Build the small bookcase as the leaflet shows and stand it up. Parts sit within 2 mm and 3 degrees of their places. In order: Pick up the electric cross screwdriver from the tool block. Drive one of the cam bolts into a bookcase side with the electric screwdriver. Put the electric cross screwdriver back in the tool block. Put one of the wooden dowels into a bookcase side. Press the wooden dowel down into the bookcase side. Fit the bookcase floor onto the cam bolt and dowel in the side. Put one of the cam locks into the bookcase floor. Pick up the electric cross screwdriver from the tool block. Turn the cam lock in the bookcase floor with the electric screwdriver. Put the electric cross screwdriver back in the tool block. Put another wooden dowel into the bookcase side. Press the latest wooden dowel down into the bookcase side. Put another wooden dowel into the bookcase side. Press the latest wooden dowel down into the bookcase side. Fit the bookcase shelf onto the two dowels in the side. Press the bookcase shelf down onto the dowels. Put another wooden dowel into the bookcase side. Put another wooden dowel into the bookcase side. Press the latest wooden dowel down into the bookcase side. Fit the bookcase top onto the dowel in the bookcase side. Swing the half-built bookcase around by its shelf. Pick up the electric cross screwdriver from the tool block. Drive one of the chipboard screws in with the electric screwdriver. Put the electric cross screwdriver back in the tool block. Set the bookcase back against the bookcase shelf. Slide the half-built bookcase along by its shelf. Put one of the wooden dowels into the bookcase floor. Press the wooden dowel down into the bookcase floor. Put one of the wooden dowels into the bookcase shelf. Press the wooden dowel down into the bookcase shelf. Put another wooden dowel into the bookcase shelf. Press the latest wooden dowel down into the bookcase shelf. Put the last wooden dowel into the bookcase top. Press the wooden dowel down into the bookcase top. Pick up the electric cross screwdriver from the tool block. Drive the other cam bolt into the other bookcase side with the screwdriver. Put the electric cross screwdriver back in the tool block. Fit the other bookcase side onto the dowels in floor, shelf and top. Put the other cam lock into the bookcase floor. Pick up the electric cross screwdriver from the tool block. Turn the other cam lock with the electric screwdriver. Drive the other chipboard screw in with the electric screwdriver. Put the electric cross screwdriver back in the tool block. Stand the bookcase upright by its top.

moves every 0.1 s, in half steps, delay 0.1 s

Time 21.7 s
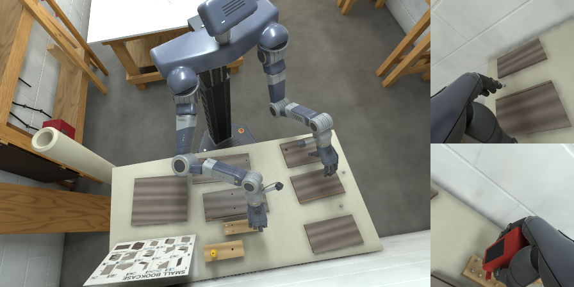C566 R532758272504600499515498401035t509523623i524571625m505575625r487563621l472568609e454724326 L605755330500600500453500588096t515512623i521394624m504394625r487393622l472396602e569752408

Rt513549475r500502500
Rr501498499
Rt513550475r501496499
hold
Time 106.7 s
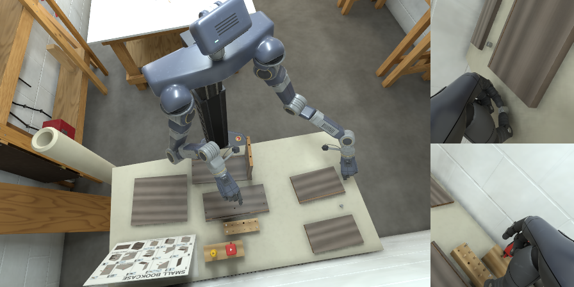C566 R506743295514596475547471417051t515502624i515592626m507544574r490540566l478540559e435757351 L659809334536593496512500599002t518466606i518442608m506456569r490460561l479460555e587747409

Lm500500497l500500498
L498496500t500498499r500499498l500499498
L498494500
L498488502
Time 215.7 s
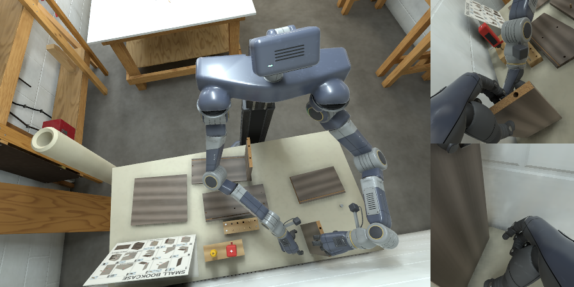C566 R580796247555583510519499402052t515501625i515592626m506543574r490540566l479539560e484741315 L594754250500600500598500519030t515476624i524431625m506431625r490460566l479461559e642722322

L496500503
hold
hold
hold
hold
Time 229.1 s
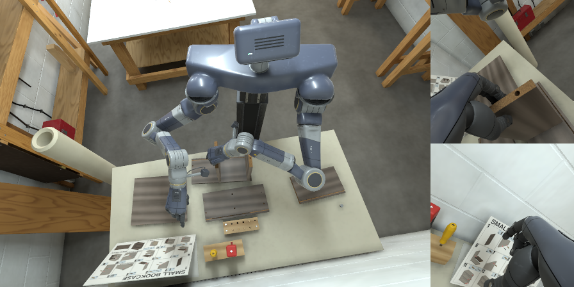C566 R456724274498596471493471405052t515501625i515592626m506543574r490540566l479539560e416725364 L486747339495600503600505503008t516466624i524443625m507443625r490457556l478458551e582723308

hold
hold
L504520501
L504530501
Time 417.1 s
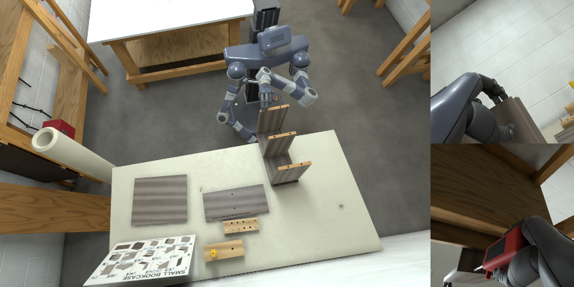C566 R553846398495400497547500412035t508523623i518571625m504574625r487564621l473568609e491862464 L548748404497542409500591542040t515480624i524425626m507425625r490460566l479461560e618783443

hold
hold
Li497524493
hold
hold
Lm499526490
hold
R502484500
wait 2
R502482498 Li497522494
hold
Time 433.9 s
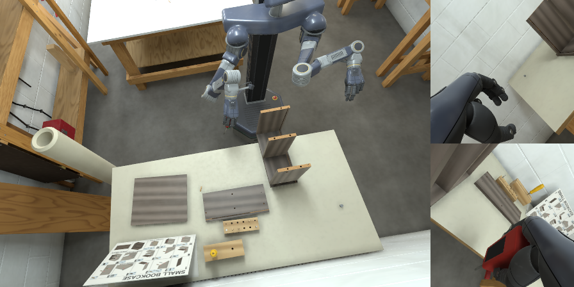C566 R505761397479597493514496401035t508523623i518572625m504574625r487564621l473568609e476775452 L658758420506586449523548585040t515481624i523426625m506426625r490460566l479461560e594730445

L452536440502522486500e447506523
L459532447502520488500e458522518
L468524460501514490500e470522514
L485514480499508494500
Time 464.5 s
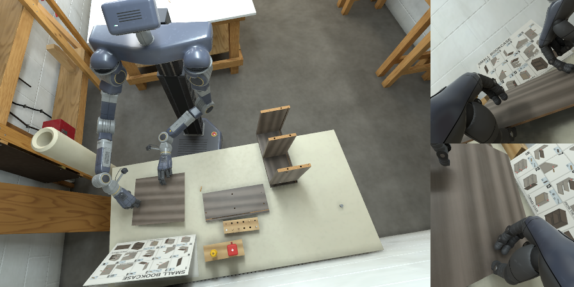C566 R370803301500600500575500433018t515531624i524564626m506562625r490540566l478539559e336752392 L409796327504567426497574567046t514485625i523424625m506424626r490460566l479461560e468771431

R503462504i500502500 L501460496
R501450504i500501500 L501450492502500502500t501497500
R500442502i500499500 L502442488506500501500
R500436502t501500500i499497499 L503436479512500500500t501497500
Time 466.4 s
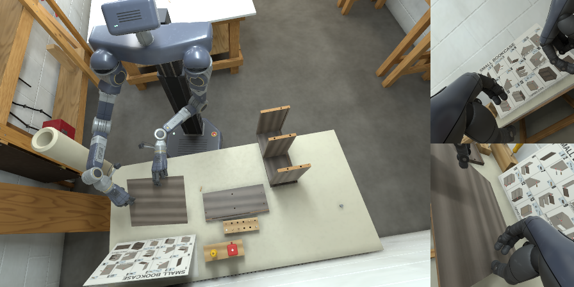C566 R370784301500600500575500434016t515531624i523562625m506562625r490540566l478539559e333748390 L410777321504574433497567574044t515483624i523424625m506424626r490460566l479461560e459770433

R502500500 L513500510 B505494500
L516500512 B506492500
L519500518 B508491500
L521498519t501499500 B509490500
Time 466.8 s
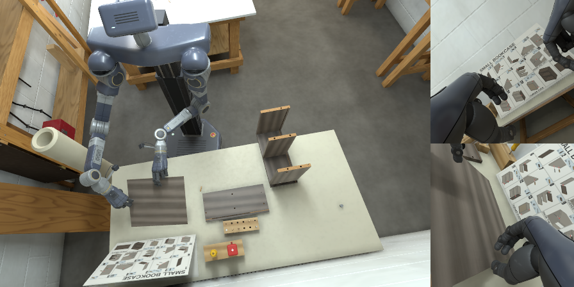C566 R366784298500600500575500434016t515531624i523562625m506562625r490540566l478539559e330748387 L410777321503574433497567574043t515482625i523424625m506424626r490460566l479461560e463771430

L523498519 B509489500
L523498521 B510489500
L523500521 B510489500
L523500519t500500499 B509489500
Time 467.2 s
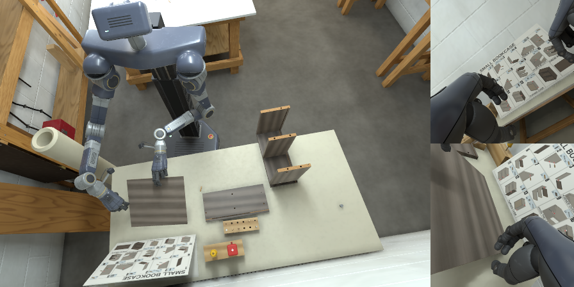C566 R361784294500600500575500434016t515531624i523562625m506562625r490540566l478539559e325748383 L410777321503574433497567574044t515482625i523424625m506424626r490460566l479461560e470771421

L522498517 B508490500
L519498518 B508491500
L516498516 B507492500
L514498512 B505494500
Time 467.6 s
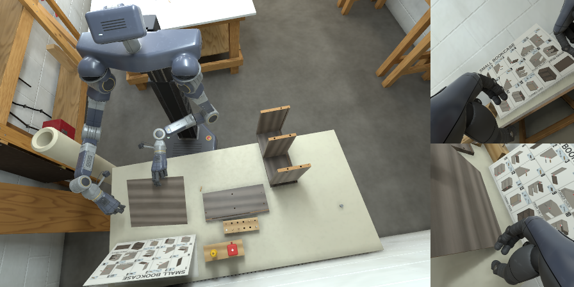C566 R357784291500600500575500434016t515531624i523562625m506562625r490540566l478539559e320748380 L409777321503574433497567574045t515483624i523424625m506424626r490460566l479461560e475770413

L509500509t500498500 B503496500
hold
hold
hold
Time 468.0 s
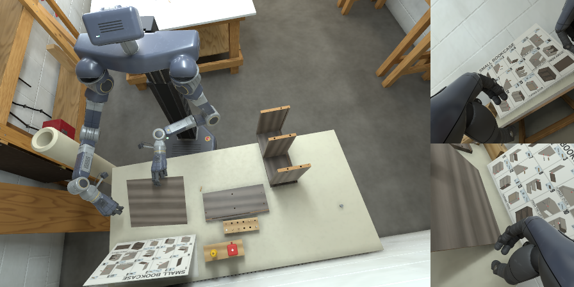C566 R356784290500600500575500434016t515531624i523562625m506562625r490540566l478539559e319748379 L409777321504574433497567574044t515483624i523424625m506424626r490460566l479461560e476769411

hold
hold
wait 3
Lt500498501
Le508496483
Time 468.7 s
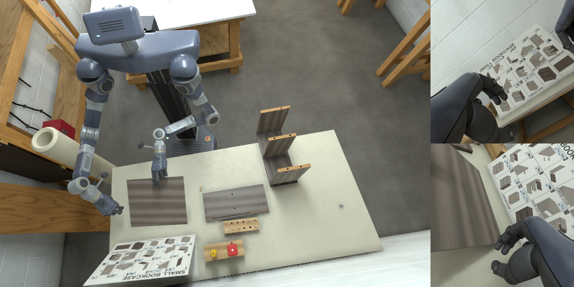C566 R356784290500600500575500434016t515531624i523562625m506562625r490540566l478539559e319748379 L409777321504574433497567574044t515483624i523424625m506424626r490460566l479461560e476769412

Le518492465
L502500502e520490457
L502500502e522486451
Lt500499499e521482445
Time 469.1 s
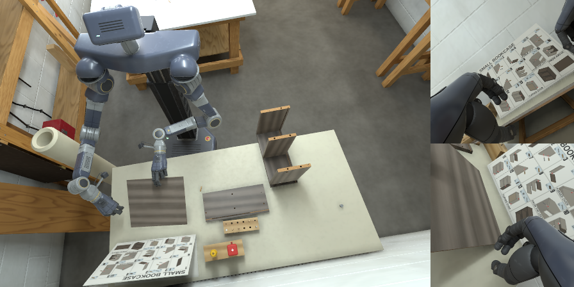C566 R356784290500600500575500434016t515531624i523562625m506562625r490540566l478539559e319748379 L410777321503574433497567574044t515482625i523424625m506424626r490460566l479461560e481767402

Le518478441
Le518476437
Le515472433
Le509476450
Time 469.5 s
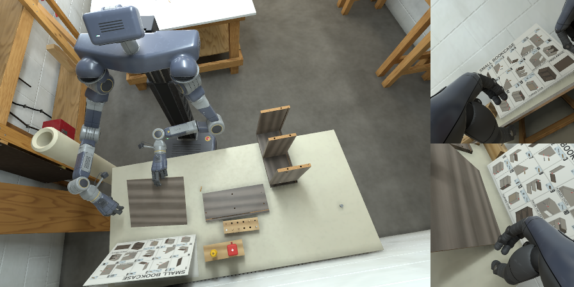C566 R356784290500600500575500434016t515531624i523562625m506562625r490540566l478539559e319749379 L409777321503574433497567574044t515483624i523424625m506424626r490460566l479461560e485761389

hold
hold
R498494502 L500496502502500500500i500501500m500501500
R488472502 L500474488508500501500t501500500i500505500m500505500
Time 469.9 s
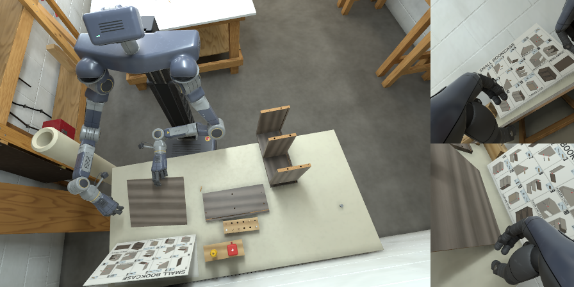C566 R356784290500600500575500434016t515531624i523562625m506562625r490540566l478539559e319748379 L410777321503574433497567574044t515483624i523424625m506424626r490460566l479461560e485760386

R476450501 L503454473514500500500t501500500
R472442500 L503444463518500500500t500499500i500505500m500506500e487494476
R476448501 L502442457520500501500t500499500i500505500m500506500e483488462
R486468502 L504444453520500501500i500505500m500506500e481480452
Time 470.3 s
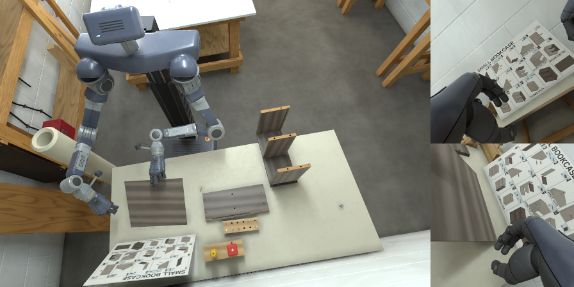C566 R351774290500600500575500433016t515531624i523562625m506562625r490540566l478539559e316744377 L410768315504582442496558581039t515483624i523429625m506430626r490460566l479461560e482759381

R496488503 L505448449518500502500i500505500m500506500e484472444
L505452445518500502500t500499500i500505500m500506500e486464439
L504456443520500501500i500505500m500506500e486458439
L504460439520500501500i500505500m500506500e486456441
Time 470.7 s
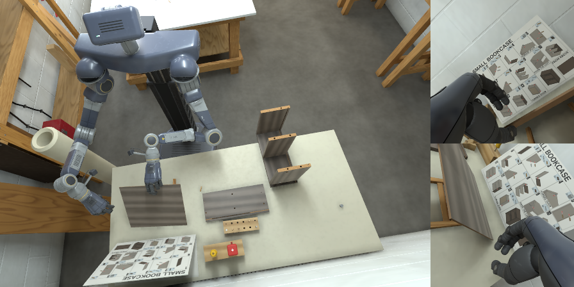C566 R350771290500600500575500433016t515531624i523562625m506562625r490540566l478539559e316744377 L410757303503590456496544589032t515483624i523436625m506438626r490460566l479461560e478751369

R500500502 L504464437520500501500i500505500m500506500e487454445
L504470437520500501500i500505500m500506500e485452450
L506476439523500503500i500505500m500506500
L506480439525500503500i500506500m500505500
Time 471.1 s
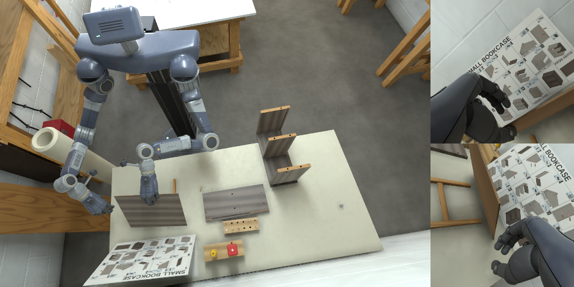C566 R350771290500600500575500434016t515531624i523562625m506562625r490540566l478539559e315744377 L411751289502596471496529596025t515483624i523442626m506445626r490460566l479461560e474741357

L506484441525500503500i500506500
L505488445522500501500t500496500
L504492451520500501500t501481497i499506497m499507496r500500499l500500499
L503488463516500502500t503463489i496514493m498515491r500500497l500500497
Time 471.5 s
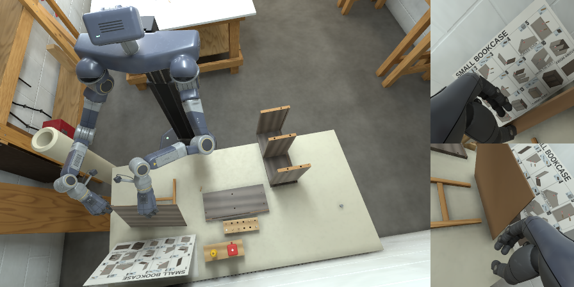C566 R350771290500600500575500434016t515531624i523562625m506562625r490540566l478539559e315744377 L412748277501599490495510599018t515481624i524448626m506449626r490460566l479461560e468731350

L503482477510500501500t506450475i494522487m498522484
L503472492t506457474i495521488m497523484r500500497
L502460500500500500500i495523487m496523484r500500497l501500498
L501452504t504459475i493524486l501499498e498470488
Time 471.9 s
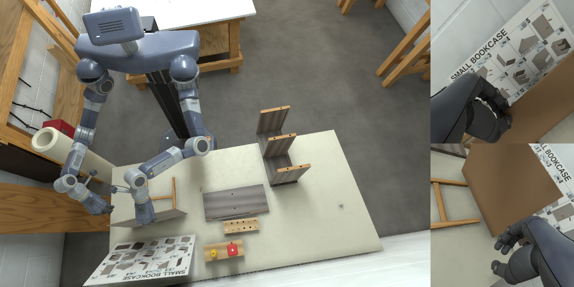C566 R350772290500600500575500434016t515531624i523562625m506562625r490540566l478539559e315744377 L412744273501600497495503600000t518465622i522453624m506456623r490460562l479461557e466725347

L501452504i493524485r500500497l501499498
L502470502m497520485r500500497l500500498
hold
L502496502r500499498l500500498
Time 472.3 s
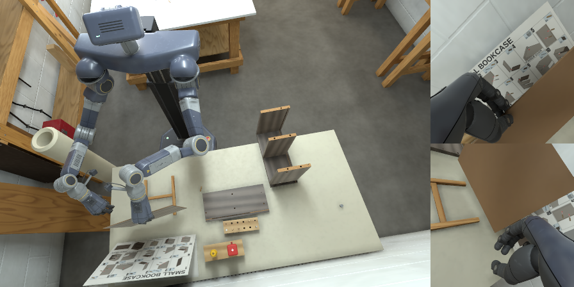C566 R350771290500600500575500434016t515531624i523562625m506562625r490540566l478539559e315744377 L412736273501600497495503600000t518466622i523453624m506457623r491460559l479460554e466721345

hold
L503496504500500502500
Lr499499499l500499499
hold
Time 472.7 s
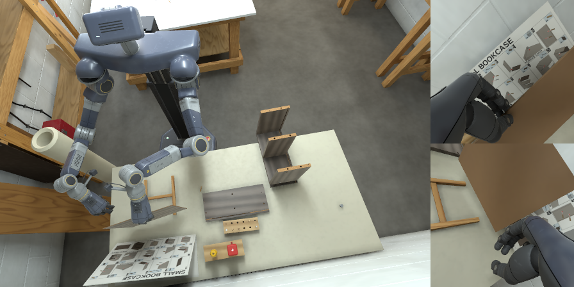C566 R350772290500600500575500434016t515531624i523562625m506562625r490540566l478539559e315744377 L412736273500600497495503600000t518466622i523453624m506457623r491459558l479460552e466721345

R501498504 L500498502
Lt503458474r500499499l500499499
hold
R500498502
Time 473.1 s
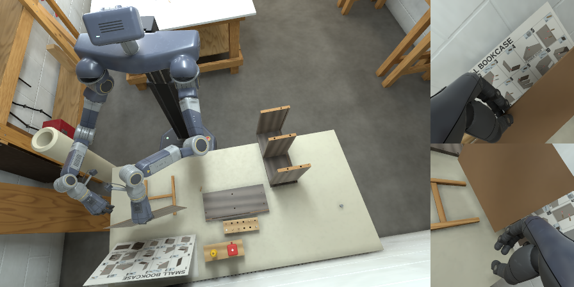C566 R350771290500600500575500434016t515531624i523562625m506562625r490540566l478539559e315744377 L412736273500600497495503600000t518466622i523453624m506457623r490458556l478458551e466721345

hold
R501496492t500494500i500506500m500506500 L511494507500506500500
R500498472 L528490516498516502500
R500498454 L545484522499524504500
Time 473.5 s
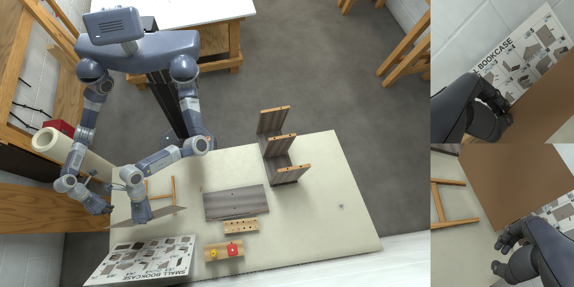C566 R349771288500600500575500434022t515529624i523565625m506565625r490540566l478539559e316742375 L413736273500600497499503600000t518466622i523453624m506457623r490458556l478458551e469723346

R500498441 L558482527501532504500t502458475r500499500
R498498440 L564480528501536504500
R498498452 L566480524499538504500
R498496470 L565478518499538506500e556504523
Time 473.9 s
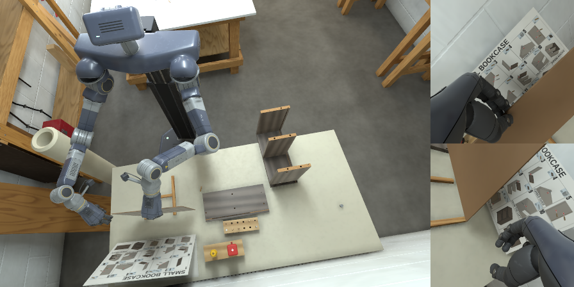C566 R349772275500600500575500434028t515525624i523568625m506568626r490540566l478539559e321733365 L426732278497600497523504597000t518466622i523453624m506457623r490457556l478458551e482727351

R501498490 L565478516501536506500
R500498500 L565478520501536504500
L565480530501538504500
L566482538501538504500
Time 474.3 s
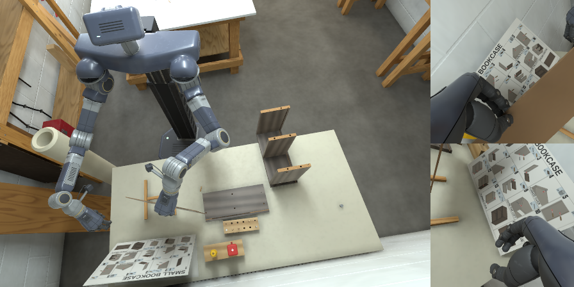C566 R349771272500600500575500434028t515525624i523568625m506568626r490540566l478539559e321732364 L440728282493600498549506587000t518466622i523453624m506457623r490457556l478458551e492728356

L566480544501536504500t501458475i492524485
L565480548501536504500
L562480554499536504500
L560480557499538504500
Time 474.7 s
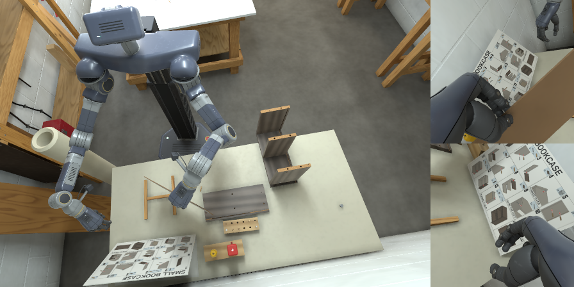C566 R349771272500600500575500434028t515525624i523568625m506568626r490540566l478539559e321732364 L454724291489599500571508570000t518466622i523454624m506457623r490457556l478458551e499729362

L560480557501538504500e533486520
L561478550501536504500e543470520
L562480542501536504500e547458520
L555482535502534502500e543454518
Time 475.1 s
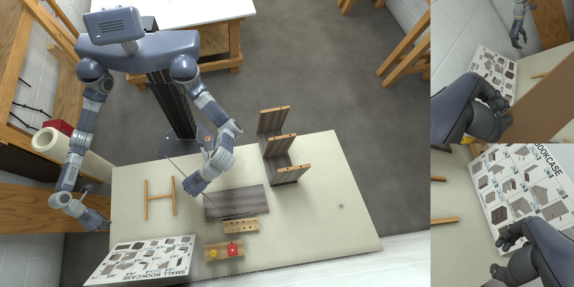C566 R349771273500600500575500434028t515525624i523568625m506568626r490540566l478539559e321732364 L467720303486599502587511548000t518466622i523454624m506457623r490457556l478458551e508724367

L544484526502526502500e534456516
L529488518500518502500e519470508
Le506486501
Lt500458475i492524484
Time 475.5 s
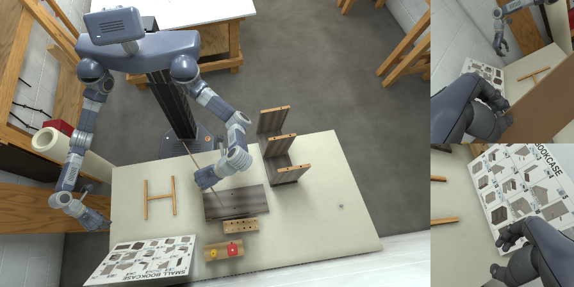C566 R349771273500600500575500434028t515525624i523568625m506568626r490540566l478539559e321732364 L476718307485599505594512532000t518466622i523454624m506457623r490457556l478458551e513718370

hold
hold
hold
hold
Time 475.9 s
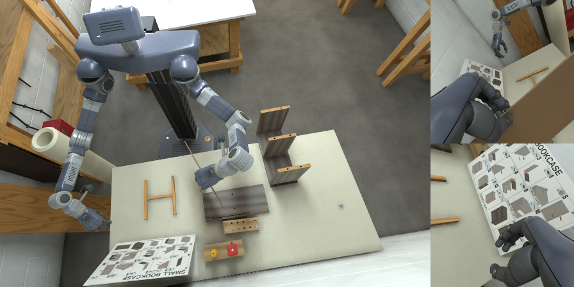C566 R349771272500600500575500434028t515525624i523568625m506568626r490540566l478539559e321732364 L476718307485599505594512532000t517466622i523454624m506457623r490457556l478458551e513718370

R496498503 L497498504
hold
hold
hold
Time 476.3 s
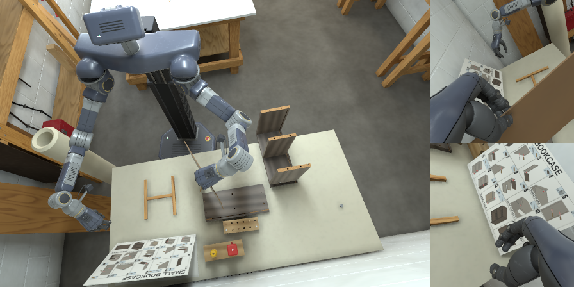C566 R348771272500600500575500434028t515525624i523568625m506568626r490540566l478539559e321732364 L476718307486599505594512532000t517466622i523454624m506457623r490457556l478458551e513718370

L499494504
R501490504e499484496 L499486504e497486496
R501478504e499472496 L498476502e497476496
R498466502e501464496 L498468502e497466496
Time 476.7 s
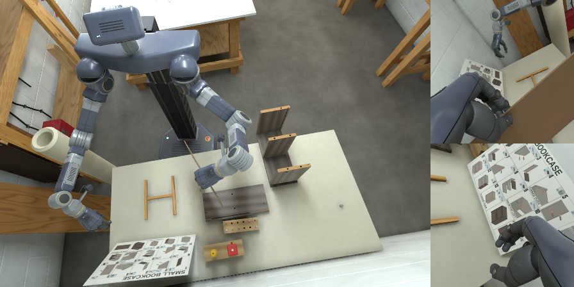C566 R349770272500600500575500434028t515525624i523568625m506568626r490540566l478539559e321729364 L476716307486599505594512532000t517466622i523454624m506457623r490457556l478458551e513716370

R497460504e503460496 L499458504e497460496
R499450504e503454496 L499448504e497450494
R498446502e501450496 L498444502t499458476e499446494
R498452502e501452496 L498452502e499452494
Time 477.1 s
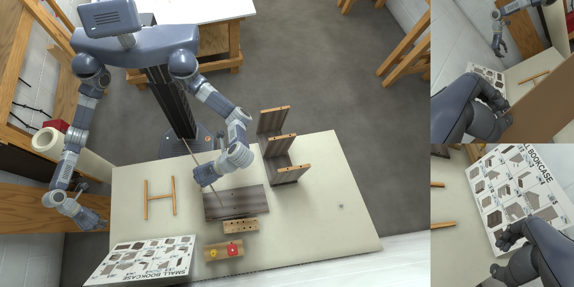C566 R348760273500600500575500433028t515525624i523568625m506568626r490540566l478539559e321720364 L476707307485599505594512532000t517466622i523454624m506457623r490457556l478458551e513706369

R498454502e503454496 L498454502e497456494
R500458502e504456497 L498458502e497458496
R501458504e504456497 L499458504e497456496
R499458504e504456497 L499456504e497456496
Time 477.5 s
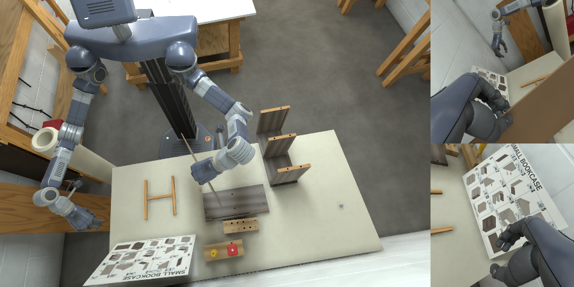C566 R348751272500600500575500434028t515525624i523568625m506568626r490540566l478539559e321711364 L476697307486599505594512532000t517467622i522454624m506457623r490457556l478458551e513697369

R499456504e503454496 L499454504e497454496
R499456504e503454496 L498454502e497454496
R498456502e503454496 L498456502i492524484m497519485e497454496
R498458502e503454496 L498456502e497456496
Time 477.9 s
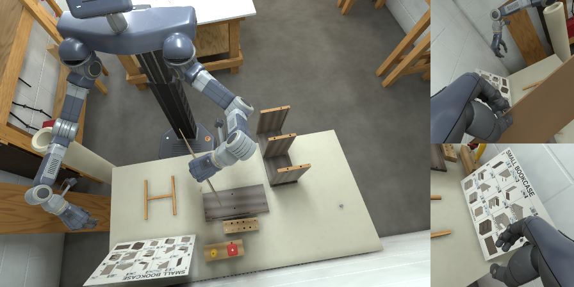C566 R348741273500600500575500434028t515525624i523568625m506568626r490540566l478539559e321702364 L476688307485599505594512532000t517467622i522454624m506457623r490457556l478458551e513687369

R500454502e503454496 L499454504e497454496
R501456504e503454496 L499454504e497454496
R499456504e504454497 L499456504e497454496
R499456504e502454498 L499454504e497454496
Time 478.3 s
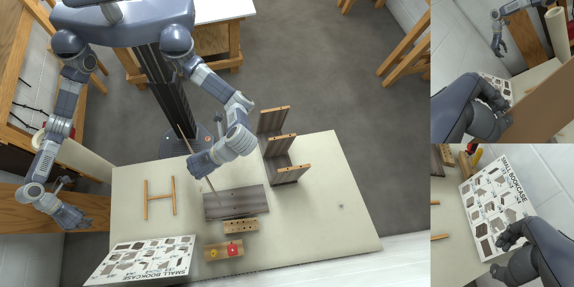C566 R349732272500600500575500434028t515525624i523568625m506568626r490540566l478539559e321692364 L476678307486599505594512532000t517467622i522454624m506457623r490457556l478458551e513678369

R499458504e501454496 L498456502e497454496
R498458502e503454496 L498456502e497454496
R498462502e505456495 L499460504e498458498
R499470504e506460497 L499468504e498464500
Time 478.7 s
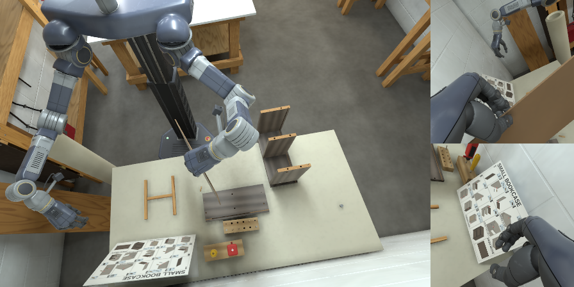C566 R348723272500600500575500434028t515525624i523568625m506568626r490540566l478539559e321683364 L476669307486599505594512532000t517467622i522454624m506457623r490457556l478458551e513669369

R499480504e504472497 L499480504e498476498
hold
L498496502
hold
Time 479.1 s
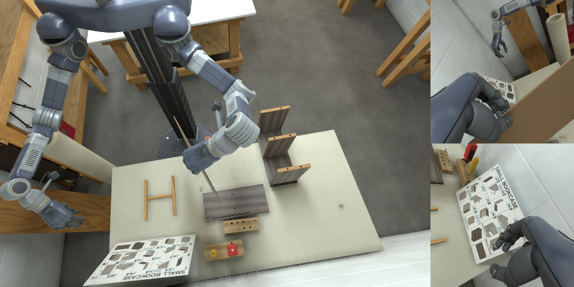C566 R348720272500600500575500434028t515525624i523568625m506568626r490540566l478539559e321680364 L476666308486599505594512532000t517467622i522454624m506457623r490457556l478458551e513666370

hold
hold
hold
B498503499
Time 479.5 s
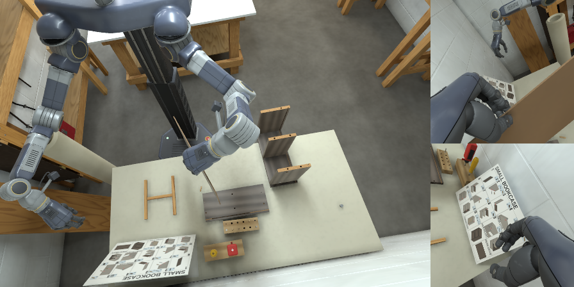C566 R348719272500600500575500434028t515525624i523568625m506568626r490540566l478539559e321680364 L476666307485599505594512532000t517467622i522454624m506457623r490457556l478458551e513666370

B495507497
B491513495
B488518493
B484523492
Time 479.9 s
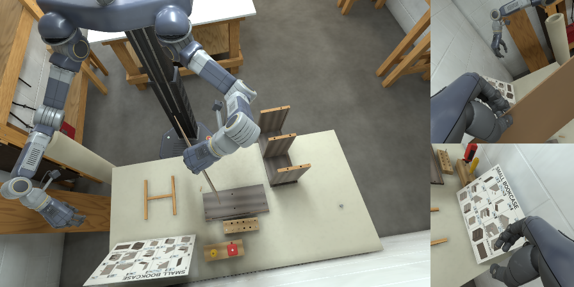C566 R350720275500600500574500433028t515525624i523568625m506568626r490540566l478539559e325680368 L477666309486599505594512531000t517467623i522454624m506457623r490457556l478458551e518666371

B481528490
B478532488
Lt499458476i492525483m497519486 B475537486
B472541485
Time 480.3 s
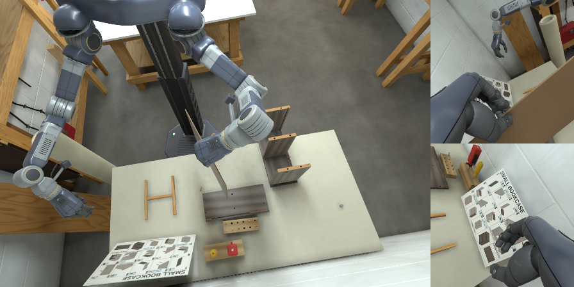C566 R358719285500600500572500430028t515525624i523568625m506568626r490540566l478539559e337680380 L487666315486599505595512528000t517467623i522454624m506457623r490457556l478458551e530666376

B470544483
B468547482
B466551481
B464554480
